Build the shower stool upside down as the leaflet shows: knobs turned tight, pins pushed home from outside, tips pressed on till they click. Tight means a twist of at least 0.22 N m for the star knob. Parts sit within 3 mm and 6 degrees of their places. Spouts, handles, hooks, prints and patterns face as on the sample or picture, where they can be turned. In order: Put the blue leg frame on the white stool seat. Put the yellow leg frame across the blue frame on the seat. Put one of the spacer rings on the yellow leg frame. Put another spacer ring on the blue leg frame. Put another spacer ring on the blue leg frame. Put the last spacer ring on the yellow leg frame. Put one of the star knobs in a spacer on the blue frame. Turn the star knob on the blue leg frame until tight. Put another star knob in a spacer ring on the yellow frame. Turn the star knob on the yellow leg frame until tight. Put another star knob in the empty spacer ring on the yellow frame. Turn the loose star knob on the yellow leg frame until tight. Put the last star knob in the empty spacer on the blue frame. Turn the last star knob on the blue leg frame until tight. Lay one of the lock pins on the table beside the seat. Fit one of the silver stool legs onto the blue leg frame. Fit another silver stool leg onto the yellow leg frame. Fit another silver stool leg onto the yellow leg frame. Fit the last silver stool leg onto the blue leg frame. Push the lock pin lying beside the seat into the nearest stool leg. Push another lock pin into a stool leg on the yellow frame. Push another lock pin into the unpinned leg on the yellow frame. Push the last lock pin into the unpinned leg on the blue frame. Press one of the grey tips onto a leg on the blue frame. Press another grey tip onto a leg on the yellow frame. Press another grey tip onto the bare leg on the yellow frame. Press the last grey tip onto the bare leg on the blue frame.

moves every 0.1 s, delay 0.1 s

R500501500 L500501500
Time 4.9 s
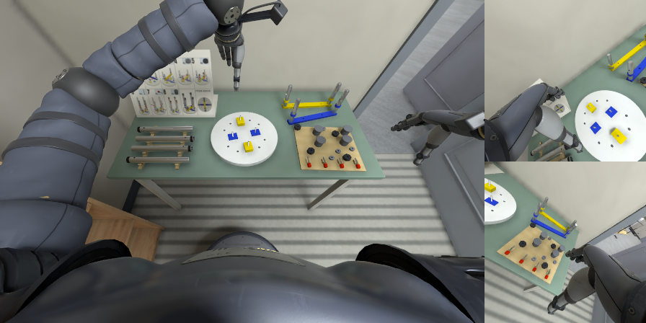C559 R613592321500600500500500600096t515488623i521606624m504606625r487607622l472604602e608488241 L492572372500600500500500400096t515512623i521394624m504394625r487393622l472396602e421553319 E501559

R500499500 L500499500
R500495500e500494499 L500495500e500494500
R500490500e500488500 L500490500e500488500
R500484500e500482501 L500485499e500483500
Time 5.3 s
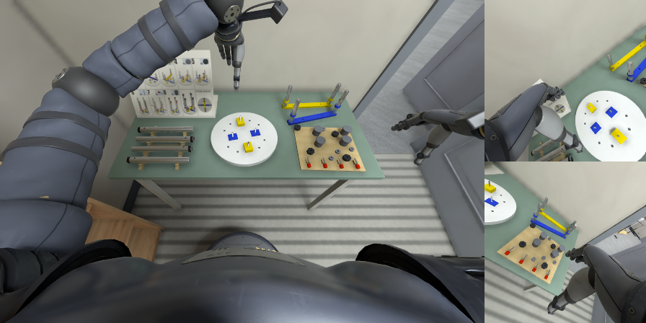C559 R613591321500600500500500600096t515488623i521606624m504606625r487607622l472604602e608489240 L492572372500600500500500400096t515512623i521394624m504394625r487393622l472396602e421553319 E501559

R500480499e499479499 L499480499e500479500
R500475500e498477497 L499475500e501476500
R499475500e497477497 L500474500e501475500
R500479500e499478499 L500479500e501478500
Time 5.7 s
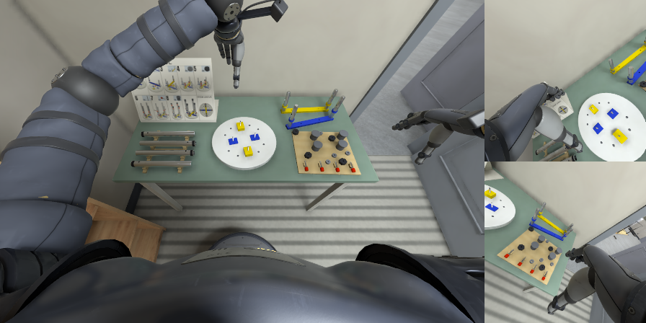C559 R613590321500600500501500600096t515488623i521606624m504606625r487607622l472604602e607488240 L492570372500600500500500400096t515512623i521394624m504394625r487393622l472396602e422552319 E501559

R500480499e500479499 L500480500e500479500
R500480500e500478499 L500480500e500478500
R500479500e499478499 L500479500e500477500
R500481500e500479500 L500481499e500479500
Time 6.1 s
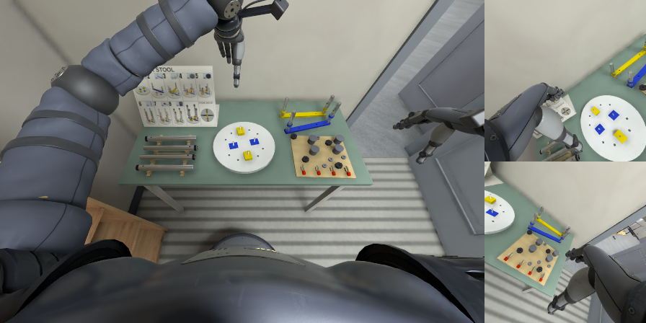C559 R613590321500600500500500600096t515488623i521606624m504606625r487607622l472604602e607488240 L492570372500600500500500400096t515512623i521394624m504394625r487393622l472396602e422552319 E501559

R500480500e500479500 L499480500e500479500
R499480500e500478500 L500480500e500479500
R500479500e499478500 L500480500e500478500
R500482500e500479500 L500482499e500479500
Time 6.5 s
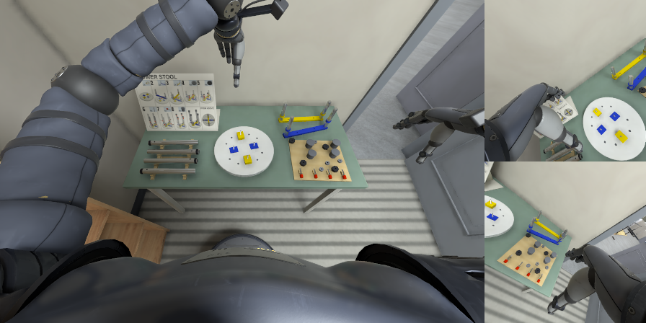C559 R613590321500600500500500600096t515488623i521606624m504606625r487607622l472604602e607489240 L492570372500600500500500400096t515512623i521394624m504394625r487393622l472396602e422553319 E501559

R500482499e500480500 L499481500e500480500
R499481499e500479499 L500480500e500479500
R500479500e500478499 L500480500e500478500
R500479500e500478500 L500480500e500478500
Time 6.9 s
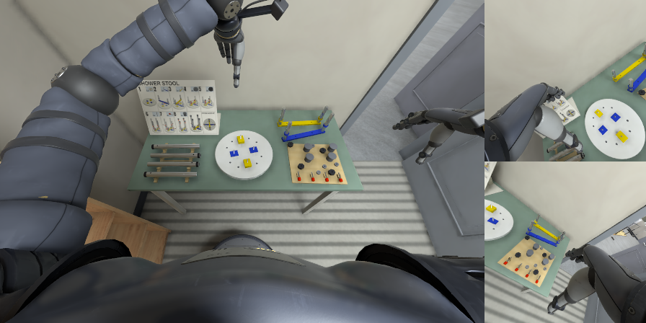C559 R613590321500600500500500600096t515488623i521606624m504606625r487607622l472604602e608488240 L492571372500600500500500400096t515512623i521394624m504394625r487393622l472396602e422552319 E501559

R500480500e500478500 L500480500e500478500
R500482500e500479501 L500481500e500479500
R500485500e501481502 L500484500e499481500
R500489500e502485502 L500490500e499486500
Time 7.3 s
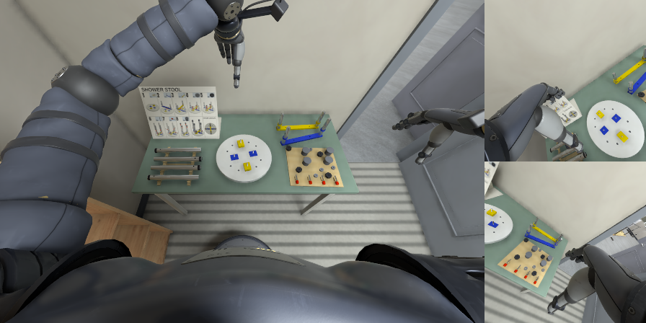C559 R613591321500600500500500600096t515488623i521606624m504606625r487607622l472604602e608488241 L492571372500600500500500400096t515512623i521394624m504394625r487393622l472396602e422552319 E501559

R500495500e501492501 L500496500
hold
hold
hold
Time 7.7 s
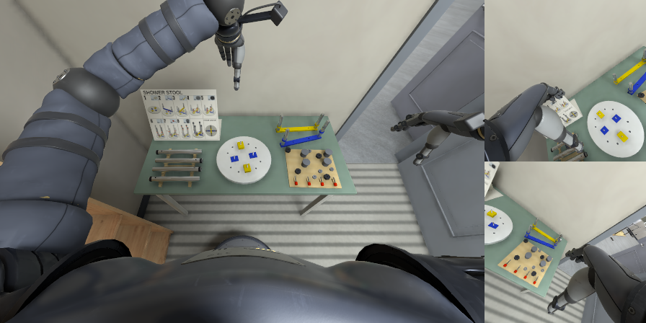C559 R613592321500600500500500600096t515488623i521606624m504606625r487607622l472604602e608488241 L492572372500600500500500400096t515512623i521394624m504394625r487393622l472396602e421553319 E501559

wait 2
B500500496
B500500486
B500500471
R501501499 L502500499 B500500458
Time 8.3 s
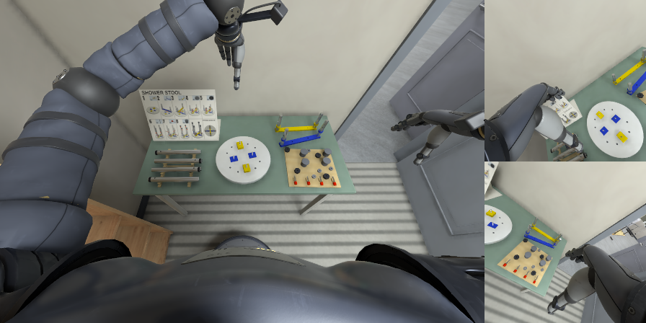C559 R613591321500600500500500600096t515488623i521606624m504606625r487607622l472604602e609488239 L492572372500600500500500400096t515512623i521394624m504394625r487393622l472396602e423553320 E501559

R502501498 B500500447
R502501498 B500500438
R501501498 B500500430
B500500425
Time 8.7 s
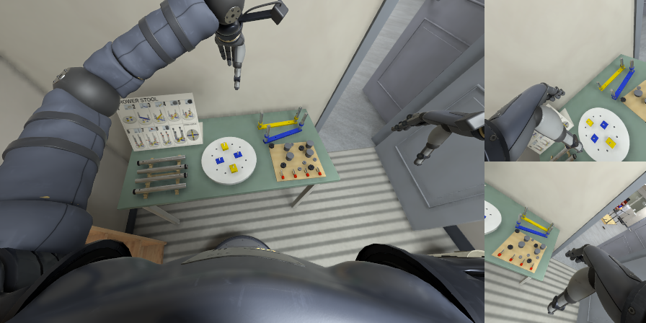C559 R613592321500600500500500600096t515488623i521606624m504606625r487607622l472604602e609488237 L492572371500600500500500400096t515512623i521394624m504394625r487393622l472396602e424553321 E501559

R500500499 L500501500 B500500423
B500500423
L501500499 B500500426
L500500499 B500500431
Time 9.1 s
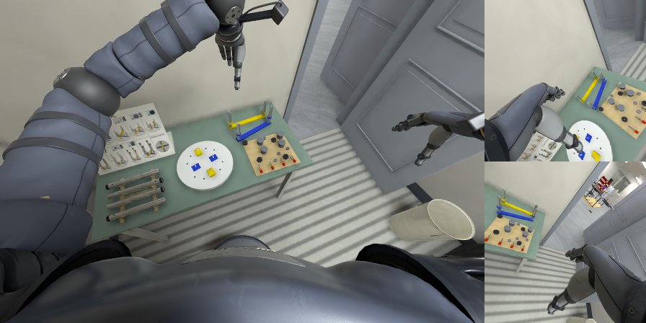C559 R613592320500600500500500600096t515488623i521606624m504606625r487607622l472604602e609488237 L493572372500600500500500400096t515512623i521394624m504394625r487393622l472396602e424553321 E501559

B500500438
B500500447
L498501500 B500500459
R498501501 B500500471
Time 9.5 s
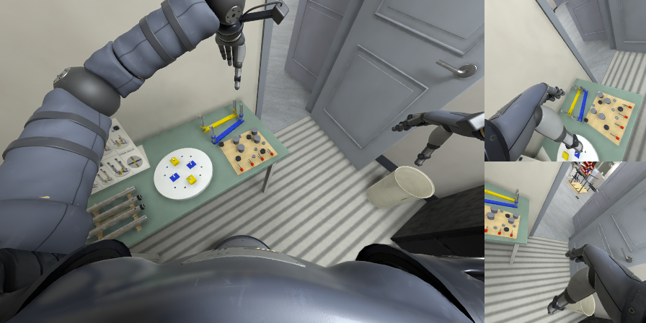C559 R613592321500600500500500600096t515488623i521606624m504606625r487607622l472604602e608488239 L493572372500600500500500400096t515512623i521394624m504394625r487393622l472396602e423553320 E501559

L497501500 B500500485
R498501502 B503500495
B514500500
L498502502 B528500499
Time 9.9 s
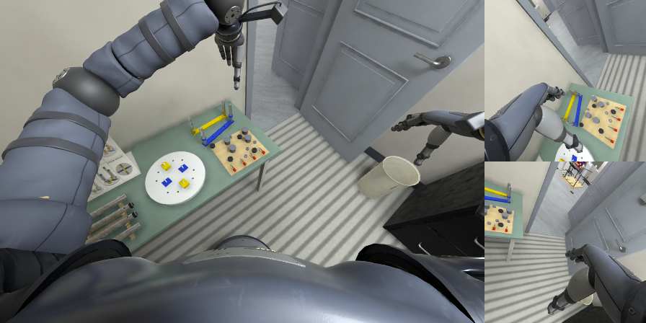C559 R613592321500600500500500600096t515488623i521606624m504606625r487607622l472604602e608488241 L492572372500600500500500400096t515512623i521394624m504394625r487393622l472396602e421553319 E501559

B542500497
B551500495
B558500495
B559500495
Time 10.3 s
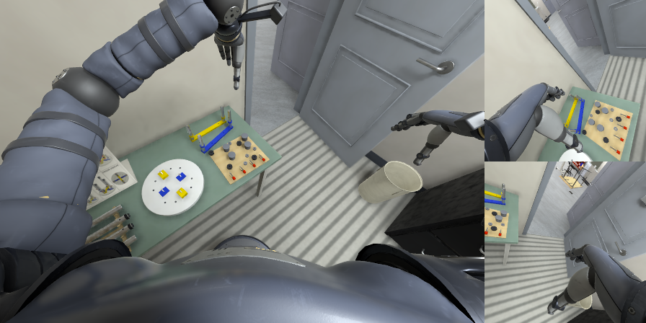C559 R613592321500600500500500600096t515488623i521606624m504606625r487607622l472604602e608488244 L492572372500600500500500400096t515512623i521394624m504394625r487393622l472396602e421553322 E501559

L500500498 B557500495
R499499497 B550500495
B540500496
B526500497
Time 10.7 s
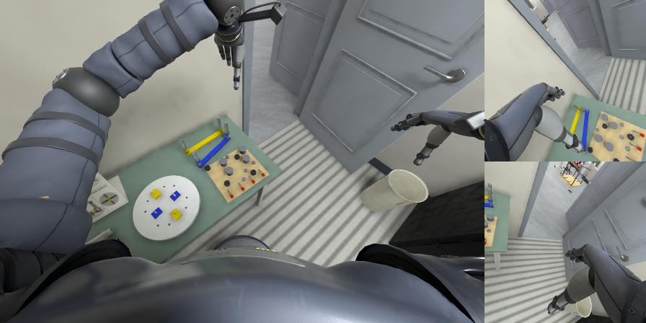C559 R613592321500600500500500600096t515488623i521606624m504606625r487607622l472604602e608488242 L492572371500600500500500400096t515512623i521394624m504394625r487393622l472396602e422553320 E501559

B512500499
B502500504
B499500511
B499500520
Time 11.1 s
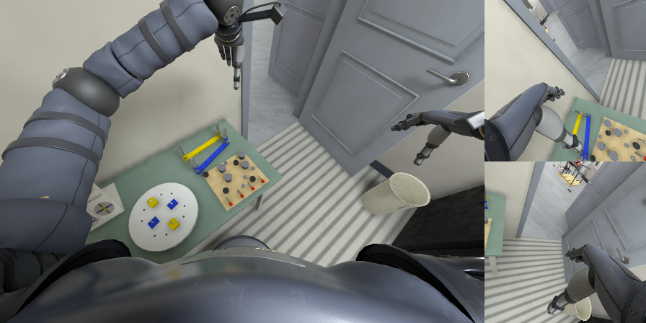C559 R613592321500600499500501600096t515488623i521606624m504606625r487607622l472604602e608488240 L492573371500600499500499400096t515512623i521394624m504394625r487393622l472396602e421553318 E501559

R498501502 B500500529
L498504505 B500500537
B500500544
L498501500 B500500550
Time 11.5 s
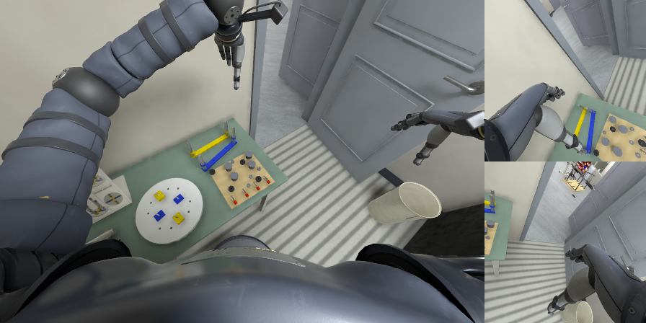C559 R612592321500600500500500600096t515488623i521606624m504606625r487607622l472604602e608488241 L492572372500600500500500400096t515512623i521394624m504394625r487393622l472396602e421553319 E501559

R499500498 L498499497 B500500556
B499500562
B499500568
R499501501 B499500573
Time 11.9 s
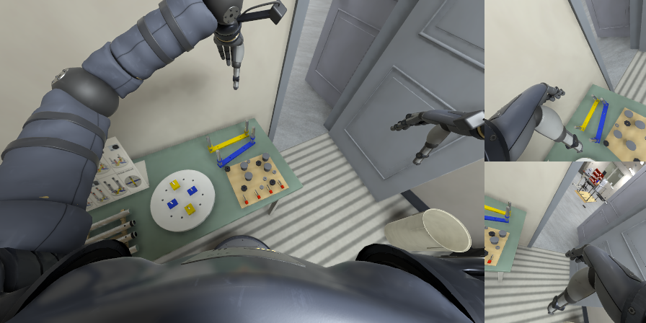C559 R612592321500600500500500600096t515488623i521606624m504606625r487607622l472604602e608488242 L492572372500600500500500400096t515512623i521394624m504394625r487393622l472396602e421553319 E501559

B500500577
L499501499 B500500579
B500500582
B499500584
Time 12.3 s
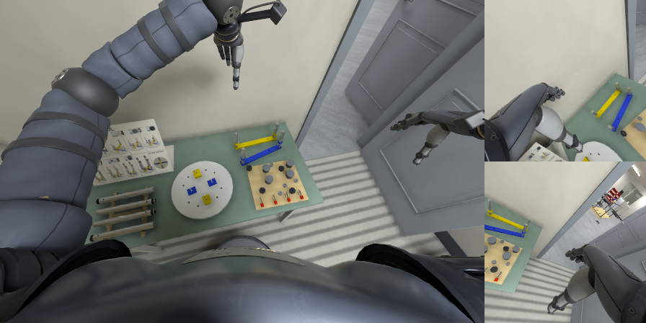C559 R612592321500600500500500600096t515488623i521606624m504606625r487607622l472604602e607488244 L492572371500600500500500400096t515512623i521394624m504394625r487393622l472396602e418553316 E501559

R499501500 B499500585
L499501500 B499500584
B499500584
B500500582
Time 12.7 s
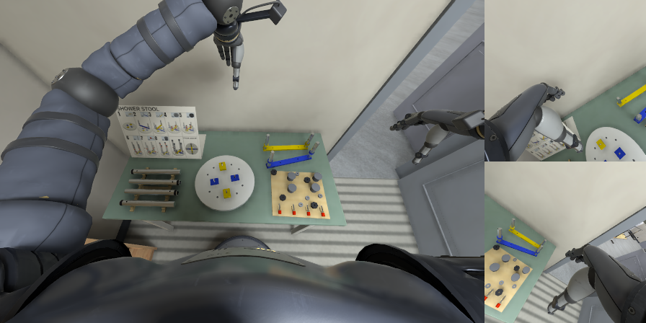C559 R612592322500600500500500600096t515488623i521606624m504606625r487607622l472604602e608488242 L492572371500600500500500400096t515512623i521394624m504394625r487393622l472396602e421553319 E501559

R500500499 L500500499 B500500580
B500500576
B499500572
B499500567
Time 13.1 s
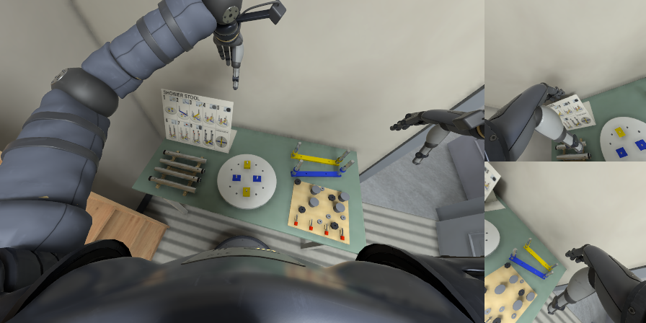C559 R612592321500600500500500600096t515488623i521606624m504606625r487607622l472604602e608488241 L492572371500600500500500400096t515512623i521394624m504394625r487393622l472396602e421553318 E501559

B499500561
L501501499 B500500555
R501501499 B500500548
B500500542
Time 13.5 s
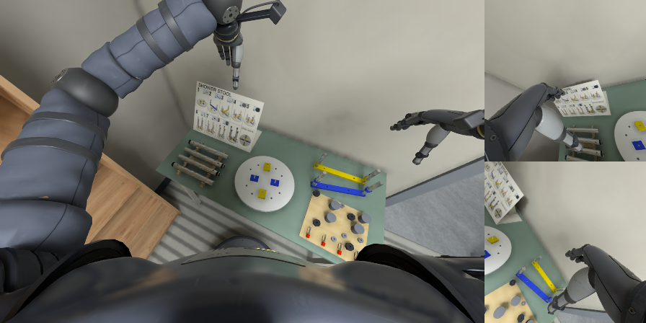C559 R612591322500600500500500600096t515488623i521606624m504606625r487607622l472604602e608488243 L492572372500600500500500400096t515512623i521394624m504394625r487393622l472396602e419553317 E501559

L501501500 B500500534
B500500526
R501501499 B499500517
R502501498 L502500499 B499500509
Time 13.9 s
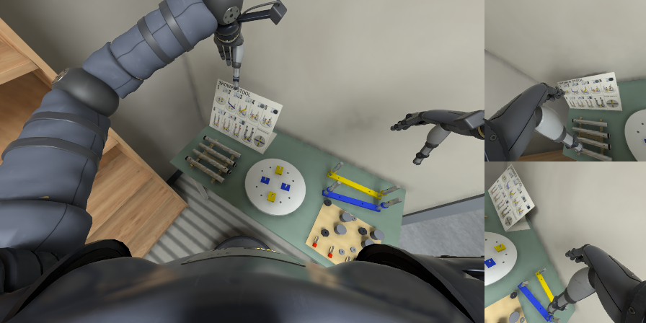C559 R613591321500600500500500600096t515488623i521606624m504606625r487607622l472604602e608488242 L492572372500600500500500400096t515512623i521394624m504394625r487393622l472396602e421553318 E501559

hold
hold
hold
L499502501
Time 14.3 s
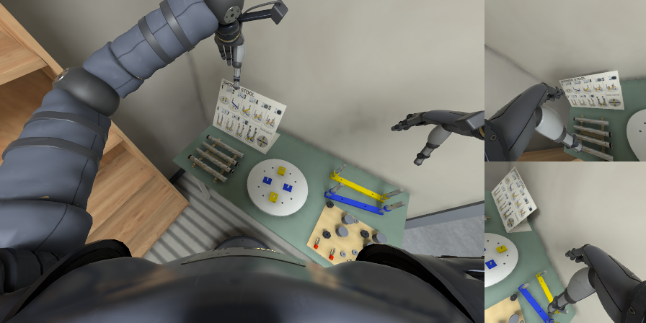C559 R613591321500600500500500600096t515488623i521606624m504606625r487607622l472604602e608488241 L492572371500600500500500400096t515512623i521394624m504394625r487393622l472396602e421553319 E501559

hold
R499501500
hold
hold
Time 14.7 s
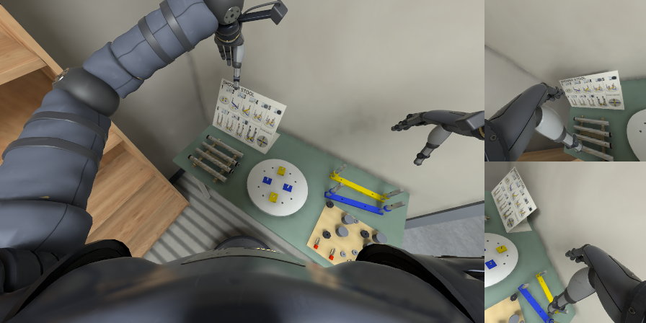C559 R613592321500600500500500600096t515488623i521606624m504606625r487607622l472604602e608488241 L492572372500600500500500400096t515512623i521394624m504394625r487393622l472396602e421553319 E501559

hold
hold
E491501
E469505
E441509
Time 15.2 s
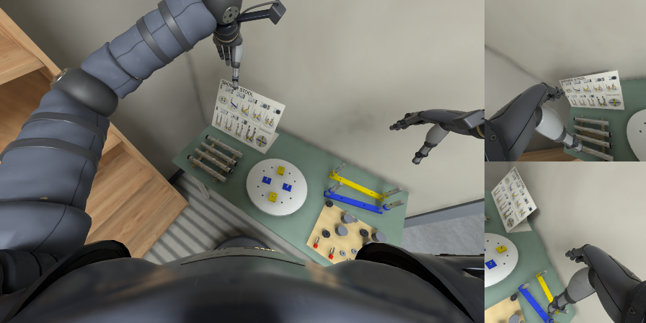C559 R609591325500600500497500600096t515488623i521606624m504606625r487607622l472604602e608488245 L487572371500600500503500400096t515512623i521394624m504394625r487393622l472396602e418553316 E499559

E423511
E427510
E451507
hold
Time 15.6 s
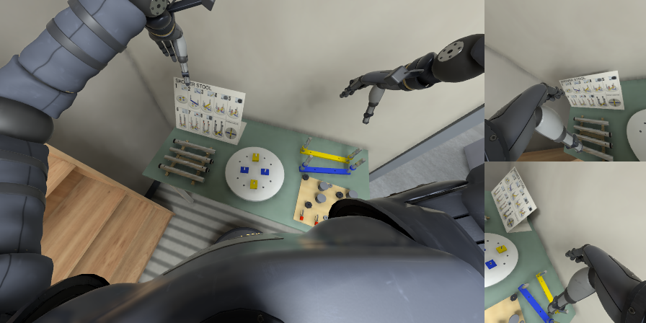C561 R578591354500600500468500595096t515488623i521606624m504606625r487607622l472604602e600487277 L448571363500600500532500405096t515512623i521394624m504394625r487393622l472396602e398552290 E482562

hold
hold
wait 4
Rr500498500
Ri501500500m501500500r500475500l501490505
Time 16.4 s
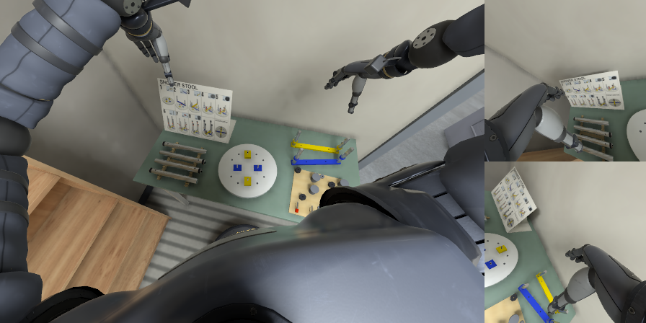C562 R574591357500600500465500594096t515488623i521606624m504606625r487606622l472604602e598487280 L443571361500600500535500406096t515512623i521394624m504394625r487393622l472396602e396552287 E480562

Ri502500500m502500500r501445484l504460505
Ri502500500r502441459l507438483
Rr502462446l506448457
Rr501487462l503476456
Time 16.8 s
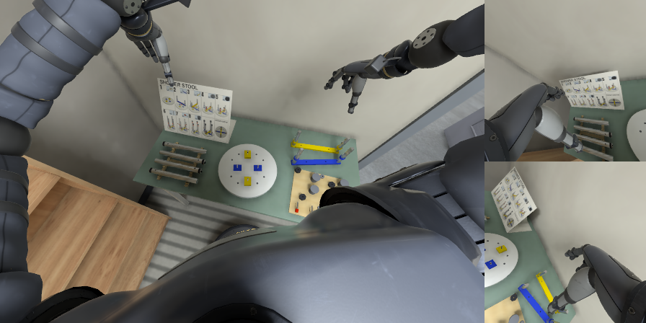C562 R574591357500600500465500594096t515488623i523606624m506606625r489541583l478542587e598487280 L443571361500600500535500406096t515512623i521394624m504394625r487393622l472396602e396552287 E480562

Rl500497473
Rr501500496l500500493
R501503499500501500500t500505501i501492501m500495500l501501496
R504513494502504500500t500512501i501485501m500488500
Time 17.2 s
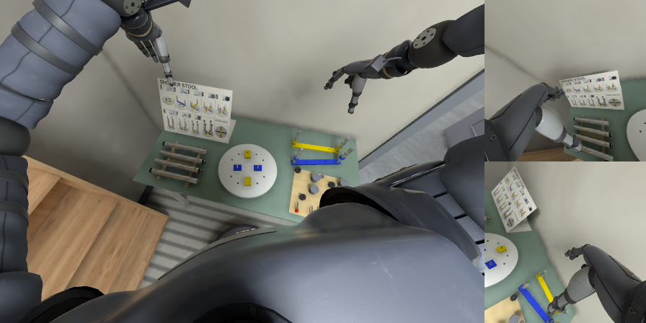C562 R574591357500600500465500594096t515489623i523603625m506605625r490540567l479538562e598487281 L443571361500600500535500406096t515512623i521394624m504394625r487393622l472396602e396552287 E480562

R508526487503507499500t500512501i500486501m500488500
R512538482505511498500t500513500i500489500m500488500e506510512
R515545480505513498500t500512500i500489500m500488500
R516549479504513497500t500513500i500489500m500488500
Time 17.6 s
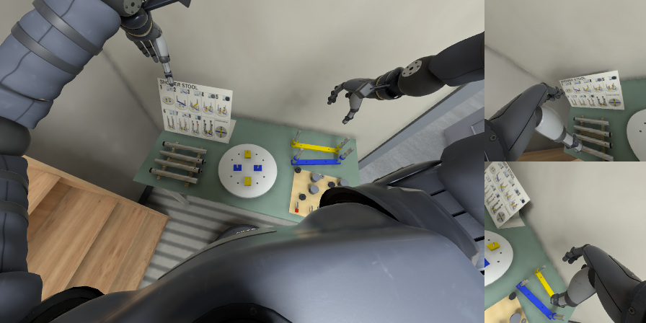C562 R578602352502600505477495597071t515503624i524588626m506591625r490540566l479539560e600489284 L444571361500600500535500406096t515512623i521394624m504394625r487393622l472396602e396552287 E480562

R516550480504511496500t500512500i500490500m501488500
R514551483502509494500t500504500i500495500m501495500e518537527
R513551486500507493500t500503500i500497500m500495500e514541529
R511551489498504492500t500499500m500499500e512544528
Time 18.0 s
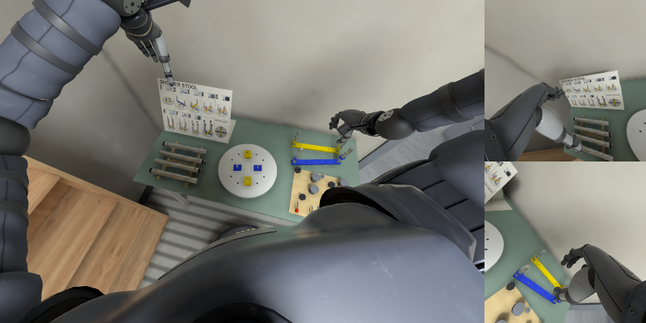C562 R586626343511599508493493599049t515514624i524577626m507579625r491540566l479539560e609508296 L443571361500600500535500406096t515512623i521394624m504394625r487393622l472396602e396552287 E480562

R510552492497501491500t500511499i499494499m500494499r500500498l500500499e513549523
R510553498495499491500t500502500i500500499m500498500r499500500l500499500e514552516
R511554503494499494500t500510499i500496499m500494499r500500499l500500499e516553506
R511552510496500498500t500497500i500503500m500501500r500500501l500500501e519557493
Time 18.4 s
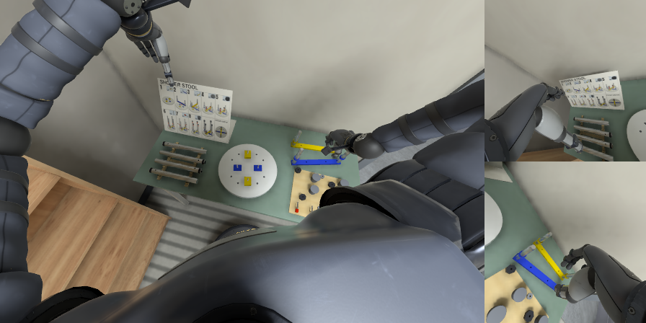C562 R591649342522598501492500600039t515520624i524574625m506575625r490540566l479539559e615530303 L443571361500600500535500406096t515512623i521394624m504394625r487393622l472396602e396552287 E480562

R511549514498500502500
R511539514499501504500i500503501
R511529513500501505500
R509525513501501505500
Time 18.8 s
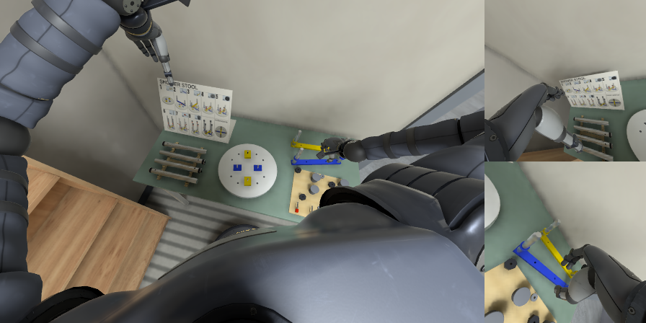C562 R596666347518598498494503600043t515518624i523576625m507576625r490540566l479539560e625555289 L443571361500600500535500406096t515512623i521394624m504394625r487393622l472396602e396552287 E480562

R508529516501501507500
R509536522501501510500
R510537524502502510500
R508530520502502509500
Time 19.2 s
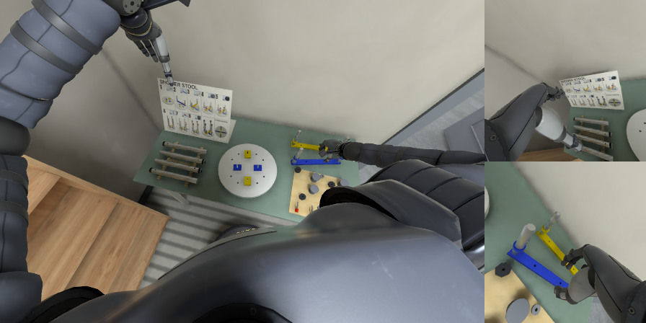C562 R599679356505600499496501600044t515518624i523576626m507576625r490540566l479539560e624576280 L443571361500600500535500406096t515512623i521394624m504394625r487393622l472396602e396552287 E480562

R506519513501501506500
R503508506
hold
hold
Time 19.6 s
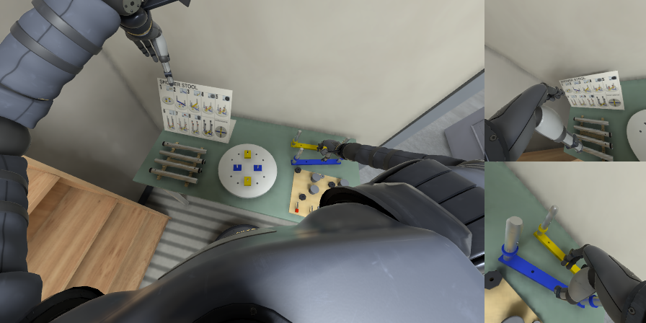C562 R600684359500600500497500600044t515517624i523576626m507576625r490540566l479539560e622581281 L443571361500600500535500406096t515512623i521394624m504394625r487393622l472396602e396552287 E480562

hold
hold
hold
hold
hold
